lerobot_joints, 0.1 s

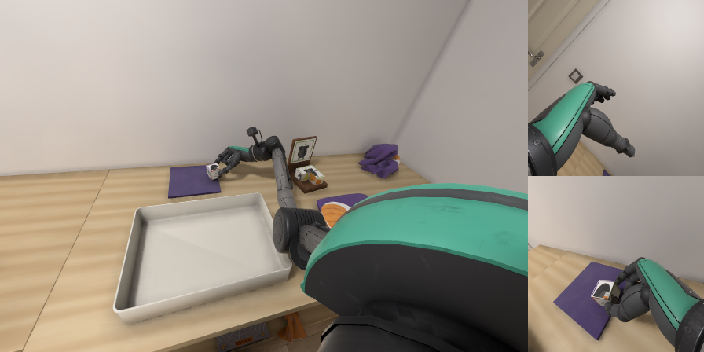R joints 46 23 36 55 51 -78 -9, 626 -448 850, 23 74 -63, 95 -30 0, 21, tips 15 21 124, 15 71 125, 7 44 68, -9 40 61, -21 39 55. L joints 58 50 -5 108 84 -46 76, 555 213 1337, 27 -96 3, -94 -28 -19, 96, tips 15 12 123, 21 -106 124, 4 -106 125, -13 -107 122, -28 -104 102. Torso joints 222. Base. Head -48 31. Camera 127 -67 1287, 49 -64 -59, -74 -66 11
{"right_j1.pos": 46.3, "right_j2.pos": 23.1, "right_j3.pos": 35.6, "right_j4.pos": 55.3, "right_j5.pos": 50.6, "right_j6.pos": -77.6, "right_j7.pos": -9.0, "right_grip.pos": 22, "right_thumb_x.pos": 14.9, "right_thumb_y.pos": 21.0, "right_thumb_z.pos": 124.0, "right_index_x.pos": 15.1, "right_index_y.pos": 70.7, "right_index_z.pos": 125.2, "right_middle_x.pos": 6.5, "right_middle_y.pos": 43.6, "right_middle_z.pos": 68.5, "right_ring_x.pos": -9.4, "right_ring_y.pos": 40.2, "right_ring_z.pos": 60.6, "right_little_x.pos": -20.5, "right_little_y.pos": 39.4, "right_little_z.pos": 55.0, "left_j1.pos": 58.3, "left_j2.pos": 50.5, "left_j3.pos": -5.1, "left_j4.pos": 107.7, "left_j5.pos": 84.1, "left_j6.pos": -46.2, "left_j7.pos": 75.7, "left_grip.pos": 100, "left_thumb_x.pos": 15.1, "left_thumb_y.pos": 12.0, "left_thumb_z.pos": 123.1, "left_index_x.pos": 21.1, "left_index_y.pos": -105.6, "left_index_z.pos": 124.2, "left_middle_x.pos": 4.0, "left_middle_y.pos": -106.2, "left_middle_z.pos": 125.3, "left_ring_x.pos": -12.6, "left_ring_y.pos": -106.9, "left_ring_z.pos": 121.5, "left_little_x.pos": -28.1, "left_little_y.pos": -104.4, "left_little_z.pos": 102.2, "t1.pos": 221.6, "forward.pos": 0.0, "left.pos": 0.0, "turn_left.pos": 0.0, "pan.pos": -48.3, "tilt.pos": 30.6}

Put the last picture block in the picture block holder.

{"right_j1.pos": 50.9, "right_j2.pos": 32.0, "right_j3.pos": 29.3, "right_j4.pos": 49.4, "right_j5.pos": 50.6, "right_j6.pos": -88.3, "right_j7.pos": -19.9, "right_grip.pos": 6, "right_thumb_x.pos": 16.0, "right_thumb_y.pos": 34.5, "right_thumb_z.pos": 121.5, "right_index_x.pos": 16.8, "right_index_y.pos": 57.2, "right_index_z.pos": 122.2, "right_middle_x.pos": 6.5, "right_middle_y.pos": 43.6, "right_middle_z.pos": 65.5, "right_ring_x.pos": -9.5, "right_ring_y.pos": 40.2, "right_ring_z.pos": 58.4, "right_little_x.pos": -20.7, "right_little_y.pos": 39.3, "right_little_z.pos": 53.7, "left_j1.pos": 58.3, "left_j2.pos": 50.5, "left_j3.pos": -5.1, "left_j4.pos": 107.7, "left_j5.pos": 84.0, "left_j6.pos": -46.2, "left_j7.pos": 75.7, "left_grip.pos": 100, "left_thumb_x.pos": 15.1, "left_thumb_y.pos": 12.0, "left_thumb_z.pos": 123.1, "left_index_x.pos": 21.1, "left_index_y.pos": -105.6, "left_index_z.pos": 124.2, "left_middle_x.pos": 4.0, "left_middle_y.pos": -106.2, "left_middle_z.pos": 125.3, "left_ring_x.pos": -12.6, "left_ring_y.pos": -106.9, "left_ring_z.pos": 121.5, "left_little_x.pos": -28.1, "left_little_y.pos": -104.4, "left_little_z.pos": 102.2, "t1.pos": 221.6, "forward.pos": -0.1, "left.pos": 0.3, "turn_left.pos": 0.0, "pan.pos": -48.3, "tilt.pos": 30.6}
